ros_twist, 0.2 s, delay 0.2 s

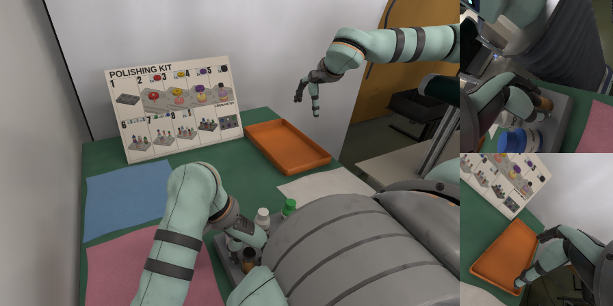R 576 -61 210, 0 0 -100, 100 0 0, 81, tips 13 -10 103, 18 89 104, 3 90 105. L 263 222 62, 0 0 -100, 40 92 0, 36, tips 13 -14 105, 18 -62 106, 3 -63 106. Base. Camera -11 349 532, 78 -25 -58, -30 -95 0

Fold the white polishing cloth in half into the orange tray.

right_twist: {linear: {x: 0.000, y: 0.000, z: 0.000}, angular: {x: 0.00, y: 0.00, z: 0.00}}
right_gripper: {position: 0.081}
right_thumb: {thumb_x: 0.000, thumb_y: 0.025, thumb_z: 0.005}
right_index: {index_x: 0.000, index_y: -0.025, index_z: 0.005}
right_middle: {middle_x: 0.000, middle_y: -0.030, middle_z: 0.000}
left_twist: {linear: {x: 0.001, y: 0.000, z: 0.013}, angular: {x: 0.00, y: 0.00, z: 0.00}}
left_gripper: {position: 0.041}
left_thumb: {thumb_x: 0.000, thumb_y: 0.000, thumb_z: 0.000}
left_index: {index_x: 0.000, index_y: 0.000, index_z: 0.000}
left_middle: {middle_x: 0.000, middle_y: 0.000, middle_z: 0.000}
cmd_vel: {linear: {x: 0.000, y: 0.000}, angular: {z: 0.00}}
